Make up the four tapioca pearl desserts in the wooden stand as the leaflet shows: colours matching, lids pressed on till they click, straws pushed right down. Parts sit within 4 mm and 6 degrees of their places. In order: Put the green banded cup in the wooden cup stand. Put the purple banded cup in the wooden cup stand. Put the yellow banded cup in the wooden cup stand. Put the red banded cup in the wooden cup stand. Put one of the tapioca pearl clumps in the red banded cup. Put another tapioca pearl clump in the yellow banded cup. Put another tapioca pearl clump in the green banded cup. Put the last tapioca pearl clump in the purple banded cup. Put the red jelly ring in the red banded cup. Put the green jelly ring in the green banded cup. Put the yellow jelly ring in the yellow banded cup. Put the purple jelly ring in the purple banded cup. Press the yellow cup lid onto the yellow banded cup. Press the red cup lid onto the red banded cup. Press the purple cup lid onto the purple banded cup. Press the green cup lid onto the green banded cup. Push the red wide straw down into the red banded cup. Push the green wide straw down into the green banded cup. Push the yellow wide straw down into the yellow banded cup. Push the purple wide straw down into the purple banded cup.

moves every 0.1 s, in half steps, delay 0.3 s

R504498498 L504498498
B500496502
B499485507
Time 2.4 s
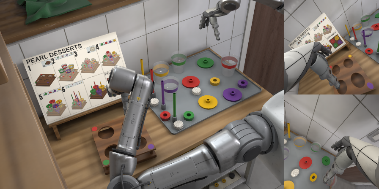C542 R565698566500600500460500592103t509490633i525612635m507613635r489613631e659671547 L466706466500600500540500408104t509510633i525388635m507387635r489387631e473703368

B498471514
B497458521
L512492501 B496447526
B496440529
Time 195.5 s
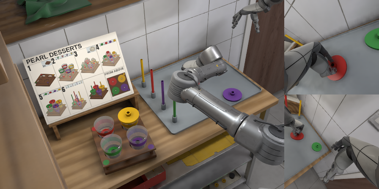C542 R616715596500600500420500560103t509490633i525612635m506613635r489613631e713697561 L545769568500600500585500448010t515469634i517433636m507453581r489457572e525700476

L500480497t501486496i502513496m500500497r500500497
L498452496t501486496m500500497r500500497
L496418492t501486497m500500497r500500497e501452496
L493392490t501487496i502514495m500500497r500499497e498438489
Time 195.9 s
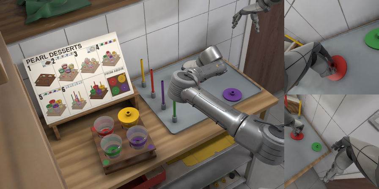C542 R616715596500600500420500560103t509490633i525612635m506613635r489613631e713697561 L545769568500600500585500448008t516468634i517435635m507453577r489457568e525699475

L486386485t501487496m500500497r500499497e494438481
L478394479t501486496m500500497r500499497e492444477
L469404472t501486496i502513496m500500497e487450471
L460416463t501486496m500500497r500499498e480458463
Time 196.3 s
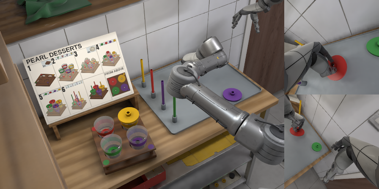C542 R616715596500600500420500560103t509490633i525612635m506613635r489613631e713697561 L543748566500600501585501448008t516468634i517435635m507453572r489456563e523688472

L452426454t501486496m500499498e473464453
L440442446t501486496r500498499e467474446
L432454437t501486496m499499499e462480437
L425468433498498499500t501486496e459488430
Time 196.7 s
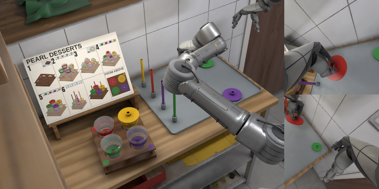C542 R616715596500600500420500560103t509490633i525612635m506613635r489613631e713697561 L537732561500600501585500448008t516468634i517435635m507453569r489455561e519677463

L420474426t501486496e460494423
L417478424t501486496e462496420
L415478423t501486496e466498418
L415478423t501486496e470498419
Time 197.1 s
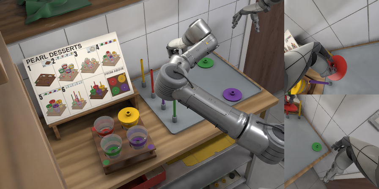C542 R616715596500600500420500560103t509490633i525612635m506613635r489613631e713697561 L520723546500600501586500448009t516468634i517435635m507452568r489453560e509674447

L415482423t501486496e475500419
L415484423t501486496
L415486423t501486496
L415488423t501486496
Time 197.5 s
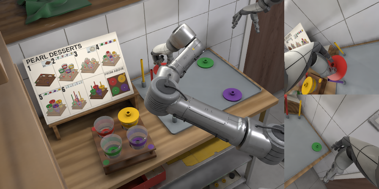C542 R616715596500600500420500560103t509490633i525612635m506613635r489613631e713697561 L504719532500600500586500448009t516468634i517435635m507452568r489453560e502673428

L416492421t501486496
L416496421t501486496e495506429
L416500421t501486496e500502433
L418506422t501486496
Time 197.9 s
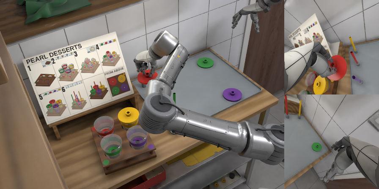C542 R616715596500600500420500560103t509490633i525612635m506613635r489613631e713697561 L485717517500600500586500448009t516468634i517435635m507452568r489453560e499675411

L418512422t501486496
L418520422t501486496
L421530425499500502500t501486496
L424538427t501486496
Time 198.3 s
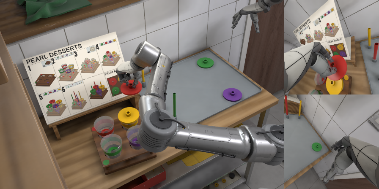C542 R616715596500600500420500560103t509490633i525612635m506613635r489613631e713697561 L465718498501600500586500448009t516468634i517435635m507452568r489453560e499676395

L427544427t501486496
L436546435t501486496
L449548448t501486496e503508480
L468544466t501486496
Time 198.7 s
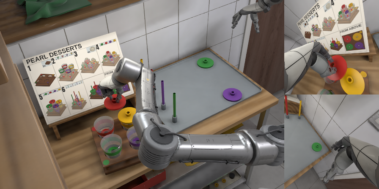C542 R616715596500600500420500560103t509490633i525612635m506613635r489613631e713697561 L450725485500600500585500448009t516468634i517435635m507452568r489453560e500679385

L487532483t501486496
L499522494500502500500t501486496
L503510500
L503504500
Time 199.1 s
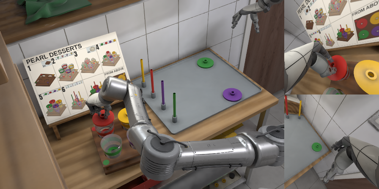C542 R616715596500600500420500560103t509490633i525612635m506613635r489613631e713697561 L440735476500600500585500448009t516468634i517435635m507452568r489453560e500681381

hold
hold
hold
hold
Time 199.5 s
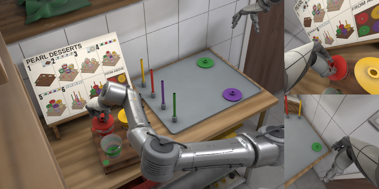C542 R616715596500600500420500560103t509490633i525612635m506613635r489613631e713697561 L440738476500600500585500447009t516468634i517435635m507452568r489453560e500682381

hold
L504496501
hold
hold
L503498500
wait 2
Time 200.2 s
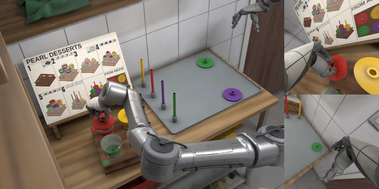C542 R616715596500600500420500560103t509490633i525612635m506613635r489613631e713697561 L440737476500600500585500447009t516468634i517435635m507452568r489453560e500682381

L504502498503500502500
L504508498
L504510498502500504500
L503510500
L503510500
L501510498
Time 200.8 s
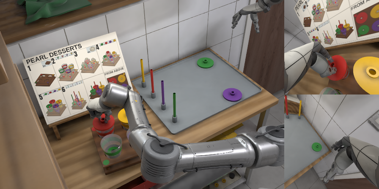C542 R616715596500600500420500560103t509490633i525612635m506613635r489613631e713697561 L440739476499600501585502447009t516468634i517435635m507452568r489453560e500682380

L502512497
L504516498
L501522498
L501526498
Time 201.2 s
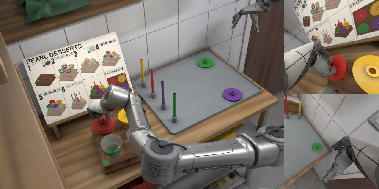C542 R616715596500600500420500560103t509490633i525612635m506613635r489613631e713697561 L440741476498600501585503447008t516467634i517435635m507452568r489453560e500683379

L501526498t501487497i502514495
Lt501487497
L500514500t501487497
L498504499t501487497
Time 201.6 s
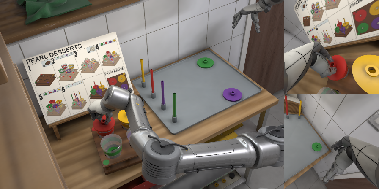C542 R616715596500600500420500560103t509490633i525612635m506613635r489613631e713697561 L441741476498600502585503447008t516467633i517434635m507452568r489453560e500683380

L501494498t501487497
L501488498t501487497
L502486497t501486496
L502488497t501486496
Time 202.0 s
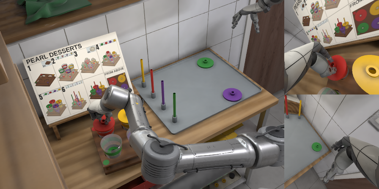C542 R616715596500600500420500560103t509490633i525612635m506613635r489613631e713698561 L440741476499600501585502447009t516468634i517435635m507452568r489453560e500683380

Lt501486496
L503496500t501486496
Lt501486496
Lt501486496
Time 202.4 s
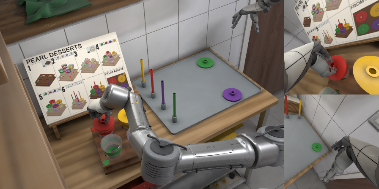C542 R616715596500600500420500560103t509490633i525612635m506613635r489613631e713697561 L440740476498600501585502447009t516468634i517434635m507452568r489453560e500682379

Lt501486496
Lt501486496
Lt501486496
Lt501486496
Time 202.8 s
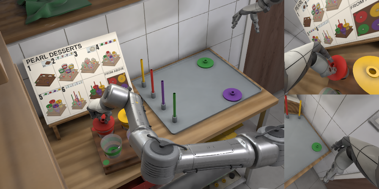C542 R616715596500600500420500560103t509490633i525612635m506613635r489613631e713697561 L440740476498600501585502447009t516468634i517434635m507452568r489453560e500682379

L502500501498500499500t501486496
L502504501497500498500t501486496
L502504501t501486496i502514496
L503504500t501486496
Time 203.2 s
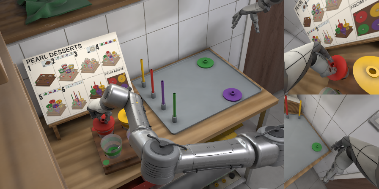C542 R616715596500600500420500560103t509490633i525612635m506613635r489613631e713697561 L440740476499600501585502447009t516468634i517434635m507452568r489453560e500683380

Lt501486496
Lt501486496
Lt501486496
Lt501486496
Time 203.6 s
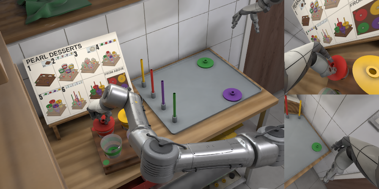C542 R616715596500600500420500560103t509490633i525612635m506613635r489613631e713697561 L440741476499600500585501447008t516468634i517434636m507452568r489453560e500683380

Lt499508500i500497500
Lt498511501
Lt498512501
Lt498512500i499497500
Lt498511500
Lt498510499i499497500
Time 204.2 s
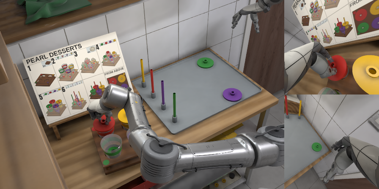C542 R616715596500600500420500560103t509490633i525612635m506613635r489613631e713697561 L440741476499600500585501447017t514475634i517432635m507452568r489453560e500683380

Lt500502499i501497500
Lt501497499
Li502497500
Lt500497500i500496500
